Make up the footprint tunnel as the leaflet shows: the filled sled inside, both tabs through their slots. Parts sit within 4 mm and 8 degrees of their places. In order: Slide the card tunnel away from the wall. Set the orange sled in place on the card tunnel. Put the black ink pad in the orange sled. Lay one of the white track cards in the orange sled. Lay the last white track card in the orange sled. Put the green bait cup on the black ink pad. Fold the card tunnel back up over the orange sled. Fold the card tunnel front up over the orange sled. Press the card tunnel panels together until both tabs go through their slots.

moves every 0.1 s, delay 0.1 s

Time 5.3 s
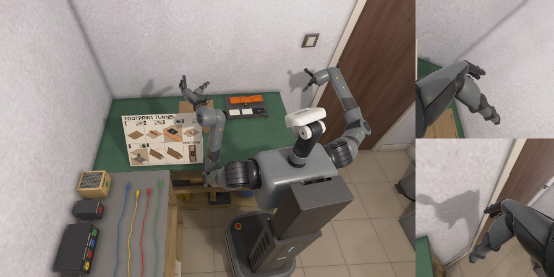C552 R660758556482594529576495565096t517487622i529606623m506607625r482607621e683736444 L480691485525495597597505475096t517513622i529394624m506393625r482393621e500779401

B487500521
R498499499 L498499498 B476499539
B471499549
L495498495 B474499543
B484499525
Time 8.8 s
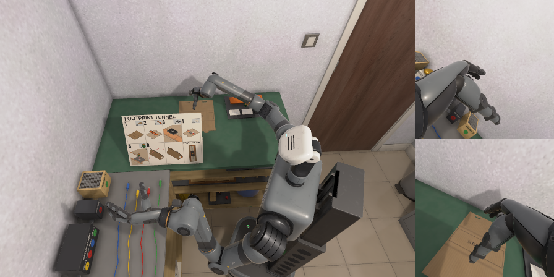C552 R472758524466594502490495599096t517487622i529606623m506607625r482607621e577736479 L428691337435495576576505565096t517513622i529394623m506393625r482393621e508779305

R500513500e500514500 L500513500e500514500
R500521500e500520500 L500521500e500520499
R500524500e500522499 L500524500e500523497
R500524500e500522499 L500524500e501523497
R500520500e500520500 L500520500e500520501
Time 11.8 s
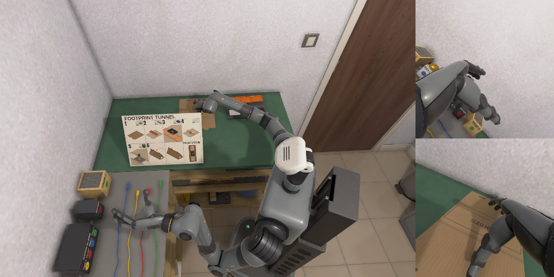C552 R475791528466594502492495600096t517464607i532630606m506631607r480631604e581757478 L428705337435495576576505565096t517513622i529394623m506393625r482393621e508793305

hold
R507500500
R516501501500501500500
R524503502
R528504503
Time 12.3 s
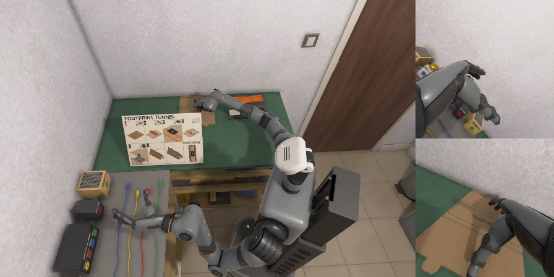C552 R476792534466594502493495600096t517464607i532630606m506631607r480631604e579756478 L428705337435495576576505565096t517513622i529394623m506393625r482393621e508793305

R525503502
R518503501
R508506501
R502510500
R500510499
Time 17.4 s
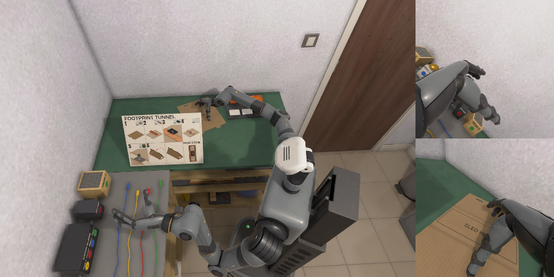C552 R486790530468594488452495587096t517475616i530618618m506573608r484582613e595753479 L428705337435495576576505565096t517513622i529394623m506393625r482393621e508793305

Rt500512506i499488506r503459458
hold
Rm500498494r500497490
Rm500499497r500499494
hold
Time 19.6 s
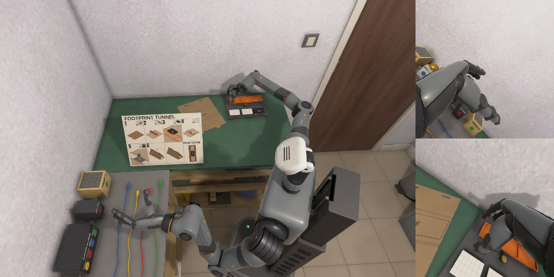C552 R539776552481598497486500599045t516504624i527588625m506544575r487540566e623733475 L428705337435495576576505565096t517513622i529394623m506393625r482393621e508793305

R531502455496509500500i500501500
R529506458495510499500
R526510464495509499500e497503491
R516514478497506499500e498508495
R506517491498503499500e499506498
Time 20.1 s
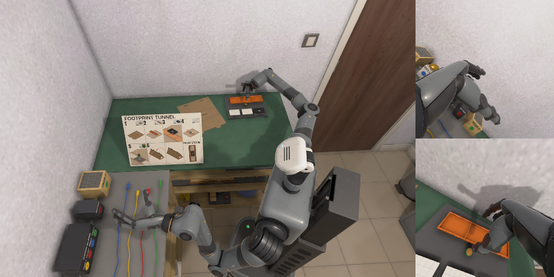C552 R562780562487599499502501600046t517504624i527589625m506544575r487540566e628735472 L428705337435495576576505565096t517513622i529394623m506393625r482393621e508793305

R501512498
hold
hold
hold
R502505496501501500500
R504509493501502499500
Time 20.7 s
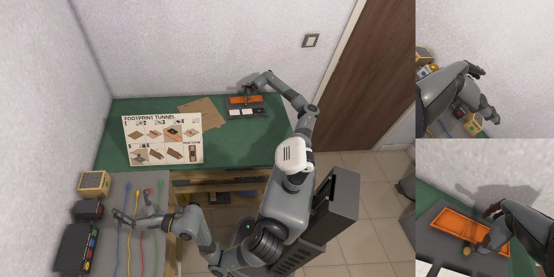C552 R562783562488599500503501600046t517504624i527589625m506544575r487540566e629736472 L428705337435495576576505565096t517513622i529394623m506393625r482393621e508793305

R503508494
R501505498
R500508500
R500511501
R500510500
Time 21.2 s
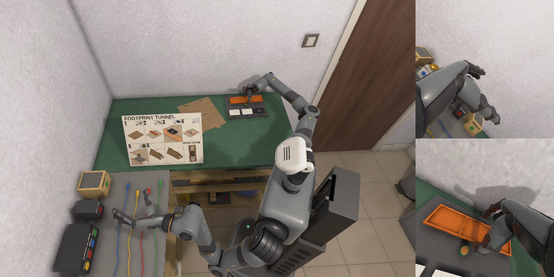C552 R565788563488599501504500600046t517504624i527589625m506544575r487540566e629738472 L428705337435495576576505565096t517513622i529394623m506393625r482393621e508793305

R500506500
R499503500
hold
R500500500
hold
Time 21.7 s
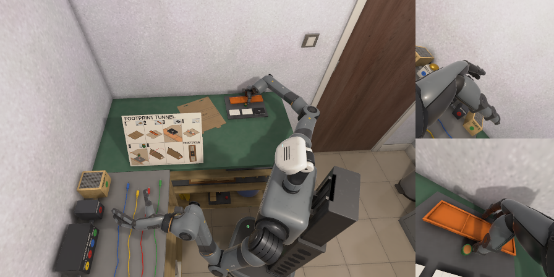C552 R564790563488599501504500600046t517504624i527589625m506544575r487540566e629739472 L428705337435495576576505565096t517513622i529394623m506393625r482393621e508793305

Rt500501500i500498500
Rt500507500i499493500
Rt500510500i499489500
Rt500510500i499490500
Rt500507500i500495500
Rt501500500i500498500m500500499
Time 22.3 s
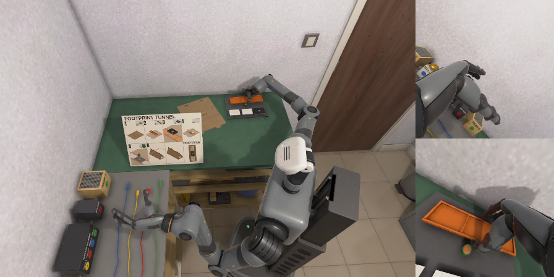C552 R564790563488599501504500600035t516511624i527581625m506544575r487540566e629739472 L428705337435495576576505565096t517513622i529394623m506393625r482393621e508793305

Rt501504500i500493499m500500497r500500498
Rt501508499i499490498r500500497
Ri499491499m500500497r500500497
Rt501512499i499490499m500500497r500500497
Ri499489499m500500497r500500497
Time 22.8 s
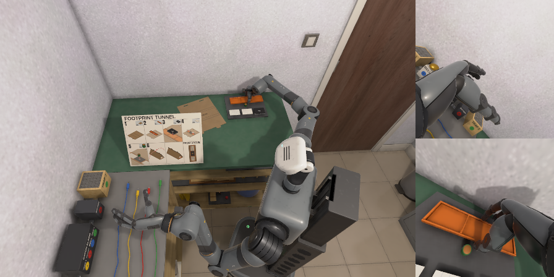C552 R564790563488599501504500600035t516510623i526579625m506544571r487540563e629739472 L428705337435495576576505565096t517513622i529394623m506393625r482393621e508793305

Rm500500497r500500497
Rm500500497r500500497
R500499499
R500497499m500500497r500501498
R499488500500499500500
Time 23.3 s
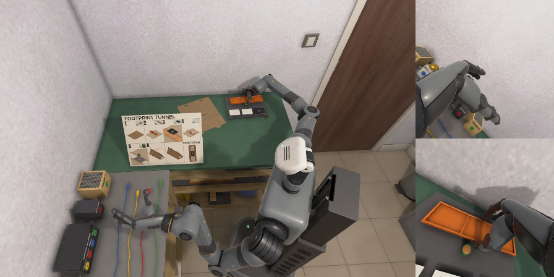C552 R565790563488599501504500600034t516511623i526579625m506544567r487541559e629739472 L428705337435495576576505565096t517513622i529394623m506393625r482393621e508793305

R497479504500498500500m500500497r500501498
R489476517500497500500
R480479531500495500500
R473487541500494500500m500501499r500501499
R470494546500494501500e507492522
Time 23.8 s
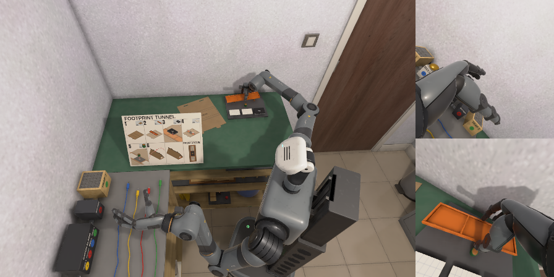C552 R551780558488599500497500600035t516511623i526579625m506545564r487542556e625733474 L428705337435495576575505565096t517513622i529394623m506393625r482393621e508793305

R469498548500493501500e507496526
R470499548500493501500e506502527
R470500547500494500500e505508530 Le501499499
R470501547500494500500e503515531
R469502548501493501500
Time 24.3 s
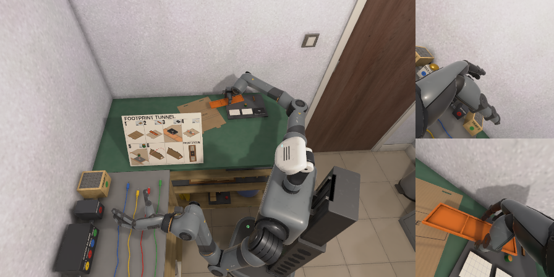C552 R522780547489599497485501599035t516511623i526579625m506545563r486543556e610736480 L428705337435495576575505565096t517513622i529394623m506393625r482393621e508793305

R469504549501493501500
R470506549501494500500
R470506548501494500500
R471509545500494500500
R475512539500494500500e491515533
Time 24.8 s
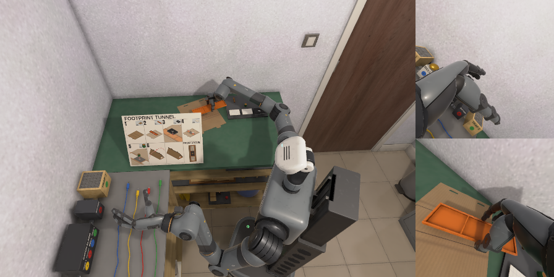C552 R493784535489599495473502596035t516511623i526579625m506545563r486543556e589744482 L427705337435495576575505565096t517513622i529394623m506393625r482393621e508793305

R484515525501496500500e493513520
R493516510501498500500e496510507
R498510502
hold
hold
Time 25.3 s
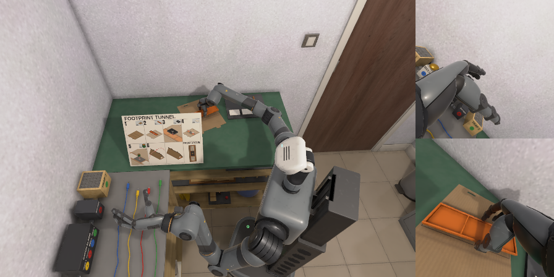C552 R486790532489599495469502595035t516511623i526579625m506545563r486543556e583749480 L428705337435495576575505565096t517513622i529394623m506393625r482393621e508793305

hold
R499501501500501500500t503512500
R498503502500503500500
R498506501500503500500
R498507501
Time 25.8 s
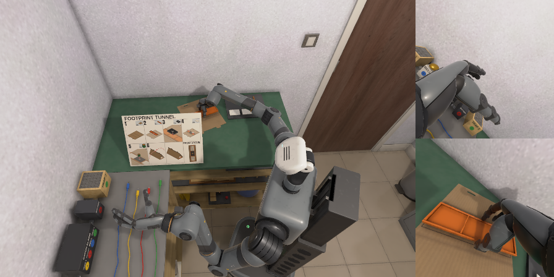C552 R485792532488599495472502596030t517514624i526576625m506545563r486543556e582749480 L428705337435495576576505565096t517513622i529394623m506393625r482393621e508793305

R499507500t500511498i499490498
R500505500t499496500i501507501m500499509r500498508
Rt498493500
Rt498492501
Rt499497500m500500505r500500505
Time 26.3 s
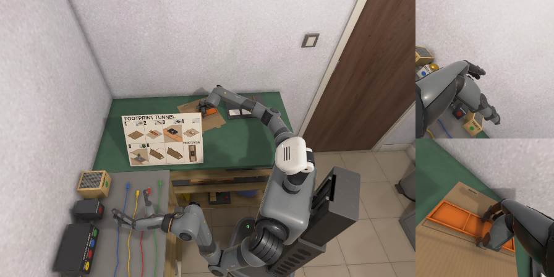C552 R485793531488599495472502596027t517516623i526574625m506544572r487541563e582750480 L428705337435495576576505565096t517513622i529394623m506393625r482393621e508793305

R500500500t500501500
R500498500t500496500i501509500
R500495500t500490500i501516500
R501493502t500488500i501515500
R501493503i501507500
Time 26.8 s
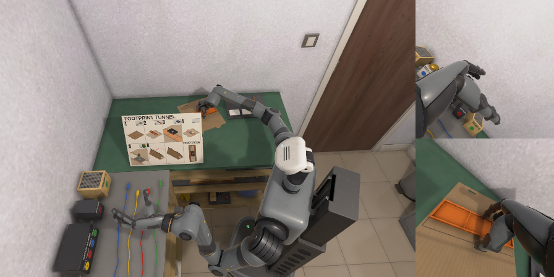C552 R485792532488599495472501596043t517507624i527589625m506544575r487541567e582749480 L428705337435495576576505565096t517513622i529394623m506393625r482393621e508793305

R501496504500499500500
R502499504i500499500
R502500503500499499500
R501499502
R500499501
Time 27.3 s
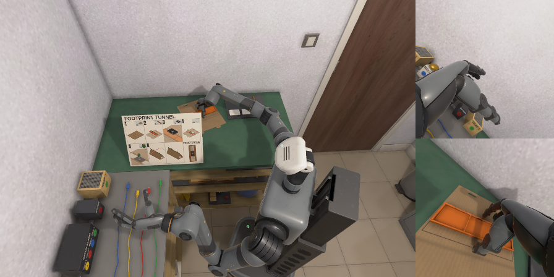C552 R483791533489599496471501596048t516503624i528590625m506544575r487541567e580749480 L428705337435495576576505565096t517513622i529394623m506393625r482393621e508793305

hold
hold
R505500502500498500500
R509501504500497500500
R506505503
R501509502
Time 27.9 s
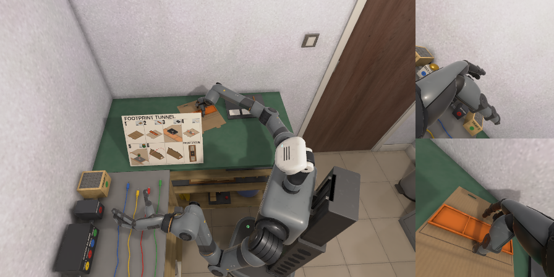C552 R482791535489599495468501595048t516503624i528590625m506544575r487541567e579749480 L428705337435495576576505565096t517513622i529394623m506393625r482393621e508793305

R500509500
R500506500
R500504500
hold
hold
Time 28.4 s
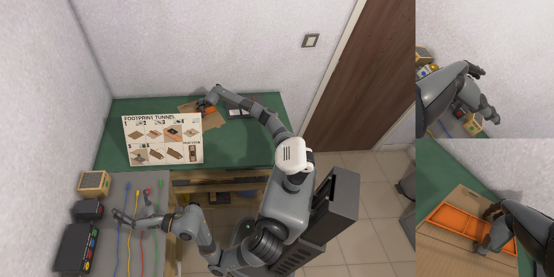C552 R482794535489599495468501595048t516503623i528590625m506544575r487541567e578750480 L428705337435495576576505565096t517513622i529394623m506393625r482393621e508793305

hold
Rt500505500i499494500
R500500500t500511500i499489500
Rt501512500i499488500
Rt501500500i500499500
Rt501504500i500497500m500500499r500500499
Rt500508500i499492499m500500497r500500497
Rt500510500i499490499
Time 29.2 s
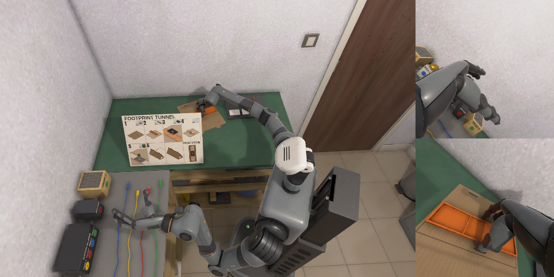C552 R482794535489599495468501595036t517510624i527581625m506544574r487541566e578750480 L428705337435495576576505565096t517513622i529394623m506393625r482393621e508793305

Rm500500497r500500497
Rt501511499i499490499m500500497r500500497
Rm500500497r500500497
Rt501511499m500500497r500500497
hold
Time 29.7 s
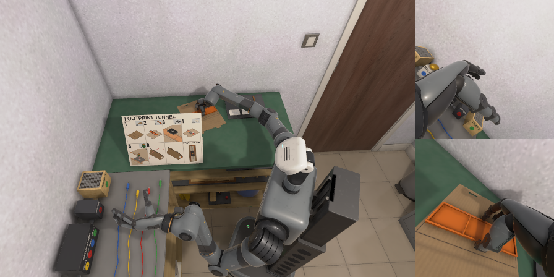C552 R482794535489599495468501595034t516511624i527580625m506544569r487541561e578750480 L428705337435495576576505565096t517513622i529394623m506393625r482393621e508793305

Rm500500497r500501497
R500500500
Rm500500497r500501498
R498499498
R495499496m500501498r500501499
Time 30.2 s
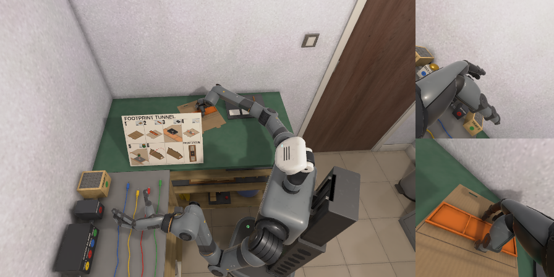C552 R482794535489599495468501595034t516511623i527580625m506544565r487542558e579750480 L427705337435495576576505565096t517513622i529394623m506393625r482393621e508793305

R493500495
R493500495500501500500
R494500496
R494500496
R496501497
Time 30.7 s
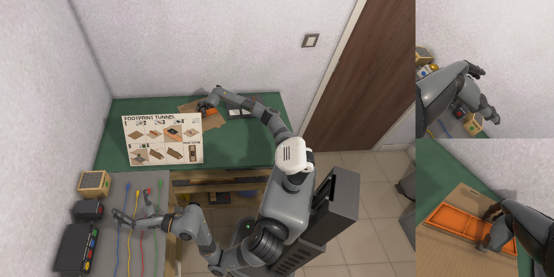C552 R484794531489599496469501595034t516512623i527580625m506545564r486543557e582750480 L427705337435495576576505565096t517513622i529394623m506393625r482393621e508793305

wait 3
Rt501505500i499495500
Rt500501500i500499500
Rt500499500i500501500
Rt500498500i500501500
Rt500498500i500502500
Rt500497500i500503500
Rt501493500i501506500m500499504r500499503
Rt501493500m500500506r500498506
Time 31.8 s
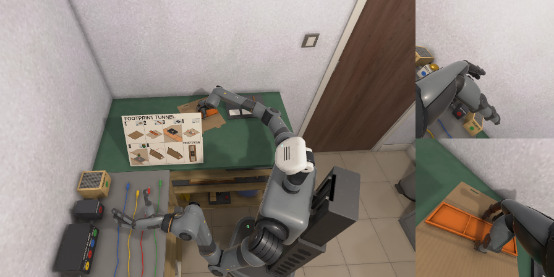C552 R484794531489599496469501595039t516509623i527584625m506545564r486543557e583750480 L428705337435495576576505565096t517513622i529394623m506393625r482393621e508793305

Rt501494500m500500506r500498507
Rt501497500m500500506r500499505
Rm500499505r500500504
Rt500501500i500499500m500499504
Rt500506500i500495500m500500501r500500501
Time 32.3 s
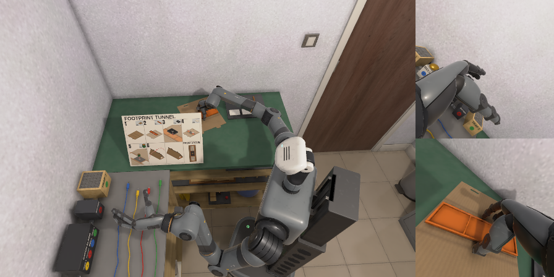C552 R484794530489599496469501595048t517502624i527588625m506544574r487540566e583750480 L428705337435495576576505565096t517513622i529394623m506393625r482393621e508793305

R500499500t500511501i499491500m500500497r500500497
R500497500t500512500i499490500
R500495500t500507500i500497500m500500497r500500497
R500491500t500494500i501508500m500500503r500500503
R500487500t500491500i501510500
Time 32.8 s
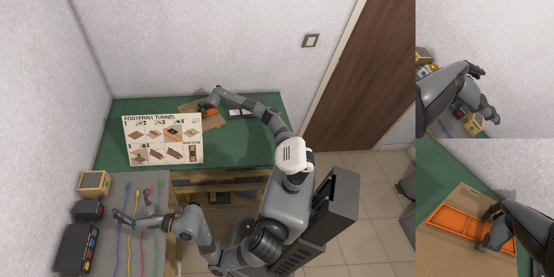C552 R484793531489599496469501595033t517512624i527580625m506544571r487540563e583749480 L428705337435495576576505565096t517513622i529394623m506393625r482393621e508793305

R500485500t500493500i501507500
R500485500i500501500
R500487500
R500490500t500501500
R500494500
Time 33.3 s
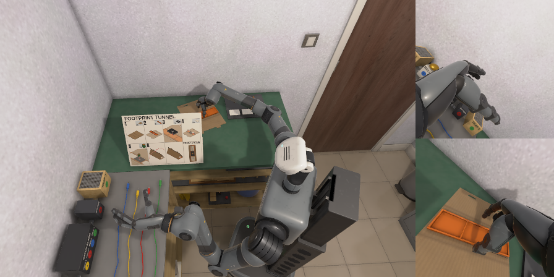C552 R484785531489599496469501595046t517504624i527588625m506544575r487541567e582746481 L428705337435495576576505565096t517513622i529394623m506393625r482393621e508793305

hold
hold
hold
R499500500e498507502
Re495516504
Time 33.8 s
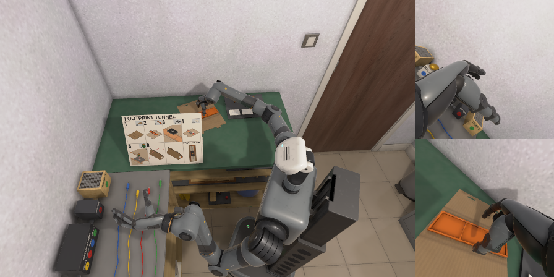C552 R484784531489599496469501595045t517505624i527588625m506544575r487541567e582747481 L428705337435495576576505565096t517513622i529394623m506393625r482393621e508793305

R500500500e493520505
Re493518505
Re493516505
hold
hold
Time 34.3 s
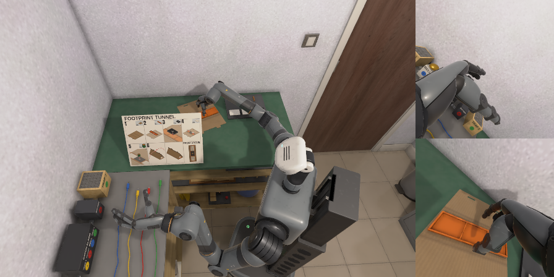C552 R484784530489599495469501595045t517505624i527588625m506544575r487541567e580756478 L428705337435495576576505565096t517513622i529394623m506393625r482393621e508793305

R500499500
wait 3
Rt500498500i500503500
Rt500492500i501509500
Rt500486499i501514499
Rt500486498i501513499
Rt500491498
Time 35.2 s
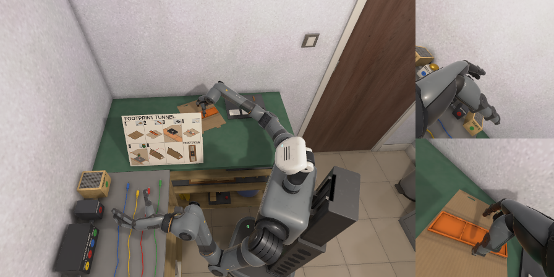C552 R484784531489599495469501595062t517493624i528600625m506544575r487541567e580755478 L428705337435495576576505565096t517513622i529394623m506393625r482393621e508793305

Ri500503499
hold
hold
R502494492499502500500t501503501i500497501
R504488481499504500500t500508502i499492501
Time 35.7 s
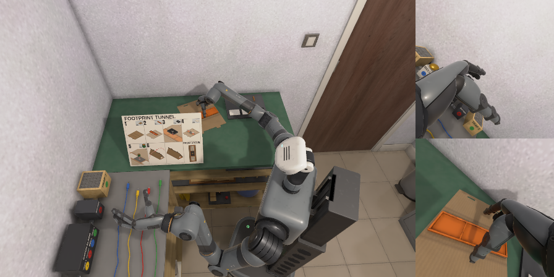C552 R485783531489599495470501596068t517488622i529602625m506544575r487541567e580755478 L427705337435495576576505565096t517513622i529394623m506393625r482393621e508793305

R508488464499505499500t500510501i499489500e509497470
R511492449499506499500t500511501i499490499e510498456
R513494441499506499500t500511496i499492493e509495449
R514494439498506499500t500510492i500496495
R514495440498507500500t500505494i500496493
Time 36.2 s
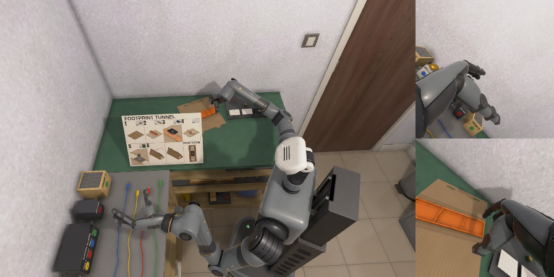C552 R513779532491600499481500598042t517506620i527586621m506544575r487541567e604752478 L428705337435495576576505565096t517513622i529394623m506393625r482393621e508793305

R513496441498507500500t500503499i500498500e498493450
R513497440498507499500t500507500i499491498m500500498r500500498e493499453
R514498440498507499500t500501500i500499500m500500501r500499500e489503454
R514500440498507499500t500504499i500496499m500500499r500500499e485507456
R515502439498507499500t500507499i499494499m500500497r500500497e482509459
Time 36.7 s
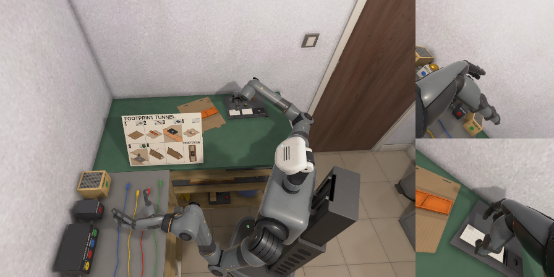C552 R546777533493600501494499600034t517511618i527581618m506544574r487540566e629752469 L428705337435495576576505565096t517513622i529394623m506393625r482393621e508793305

R515503439498507499500t500508499e479511460
R515505439498507499500m500500497r500500497e477511463
R514508442498507499500t500501500i500499500m500500497r500500497e476509467
R513511449498506499500t500499500i500501500m500500497e477508472
R508516467499505500500t500498500i500502500m500500497r500500497
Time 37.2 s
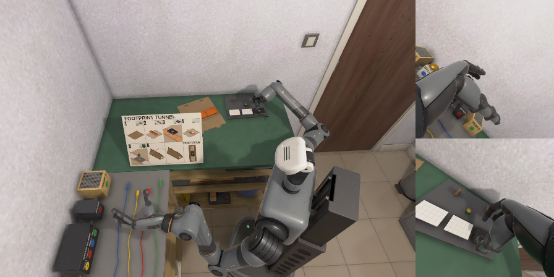C552 R578781534496600503506497600024t517518617i526574617m506544569r487540561e645757453 L428705337435495576576505565096t517513622i529394623m506393625r482393621e508793305

R503519485499503500500t500499500i500501500m500500497
R501512497t500501500i500499500m500500497r500501497
R501504500m500500497
Rt500502499m500501498
Ri500498499m500501498r500501499
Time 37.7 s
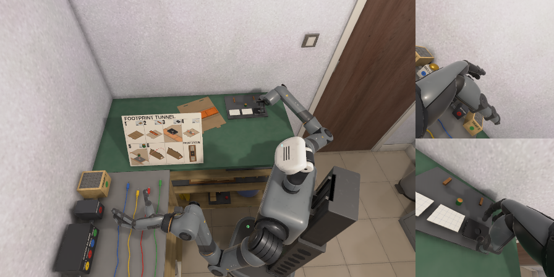C552 R582786534497600503509497600023t517519617i526574617m506545564r487541557e647759450 L428705337435495576576505565096t517513622i529394623m506393625r482393621e508793305

R499501500t500502499
R500505500500501501500t500501500r500501499
R500509500499502502500t500501498i500500499
R500511500t500499492i500501493m500499509r500498507
R500512500t500493493i501506494
R500510500t500487502i501512503r500499506
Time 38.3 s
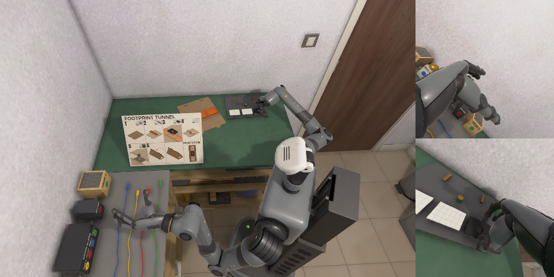C552 R582790534497600501510499599021t517520611i526573612m506544568r487541560e647759450 L428705337435495576576505565096t517513622i529394623m506393625r482393621e508793305

R500506500t500490505m500500505r500500505
R500503500
Rt500498502
hold
R500500500
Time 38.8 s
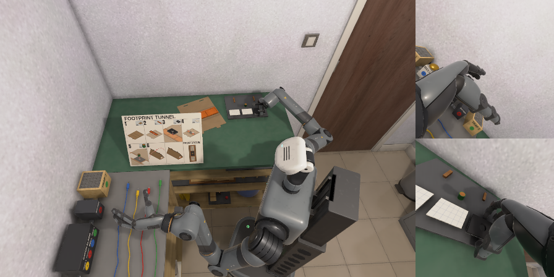C552 R582792534497600501510499599037t517510615i527583616m506544575r487540567e647760450 L428705337435495576576505565096t517513622i529394623m506393625r482393621e508793305

Rt500503496i500497497
Rt500505493i500495493
Rt500505493i500495493
Rt500505496i500495496
Rt500505498i500495499
Rt500501500i500498500m500500499
Rt500505499i500495499m500500497r500500498
